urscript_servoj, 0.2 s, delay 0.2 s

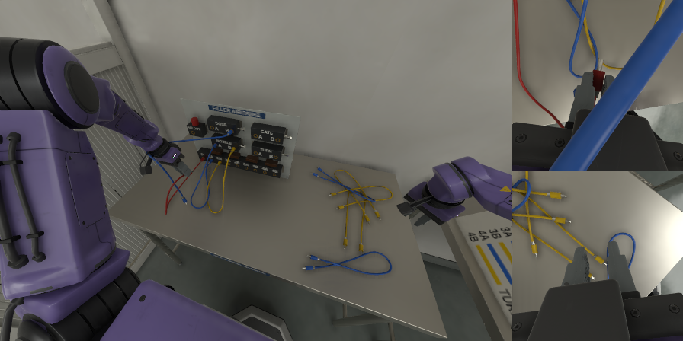R joints 135 53 39 105 71 85 -117, 537 -333 221, 19 -20 -96, -71 -70 0, 25. L joints 150 14 -34 103 51 -59 -51, 470 445 204, 21 -28 -94, -14 -96 25, 13. Torso joints 824. Base. Head 20 46. Camera 131 28 691, 65 24 -72, 34 -94 0
servoj([2.3629, 0.9241, 0.6878, 1.8353, 1.2416, 1.4908, -2.0506]) # right
rq_move(187) # right
servoj([2.6142, 0.2425, -0.5953, 1.7957, 0.8976, -1.0262, -0.8942]) # left
rq_move(220) # left
set_torso([0.824])
set_base([0.000, 0.000, 0.0000])
set_head([0.3486, 0.8011])

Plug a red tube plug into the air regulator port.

servoj([2.3658, 0.9227, 0.6885, 1.8401, 1.2403, 1.4938, -2.0465]) # right
servoj([2.5825, 0.2853, -0.6251, 1.5384, 0.9327, -0.8560, -0.8874]) # left
rq_move(255) # left
set_base([0.000, 0.000, -0.0002])
set_head([0.3462, 0.8020])
